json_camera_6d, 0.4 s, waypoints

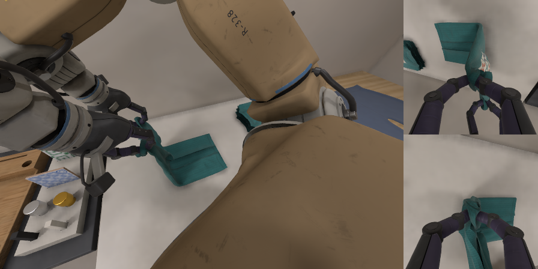R -206 -36 433, 16 34 93, 90 -43 0, 2, tips 0 -6 145, 0 13 143. L -134 30 312, 20 25 95, -88 47 6, 1, tips 0 9 146, 0 -8 146. Base. Head -54 49. Camera 498, 0 -65 -76
{"right": {"position": [-0.206, -0.036, 0.433], "rotation": [-0.399, -0.836, 0.377, 0.903, -0.429, 0.003], "gripper": 0.002, "thumb": [0.000, -0.006, 0.145], "index": [0.000, 0.013, 0.143]}, "left": {"position": [-0.134, 0.030, 0.312], "rotation": [0.432, 0.847, -0.310, -0.880, 0.471, 0.063], "gripper": 0.001, "thumb": [0.000, 0.009, 0.146], "index": [0.000, -0.008, 0.146]}, "base": [0.000, 0.000, 0.000], "head": [-0.949, 0.862]}

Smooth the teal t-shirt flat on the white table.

{"right": {"position": [-0.202, -0.034, 0.431], "rotation": [-0.395, -0.824, 0.407, 0.902, -0.432, 0.001], "gripper": 0.000, "thumb": [0.000, 0.017, 0.130], "index": [0.000, -0.016, 0.128]}, "left": {"position": [-0.124, 0.017, 0.306], "rotation": [0.439, 0.832, -0.338, -0.864, 0.494, 0.095], "gripper": 0.000, "thumb": [0.000, -0.002, 0.140], "index": [0.000, 0.009, 0.138]}, "base": [0.000, 0.000, 0.000], "head": [-0.948, 0.862]}
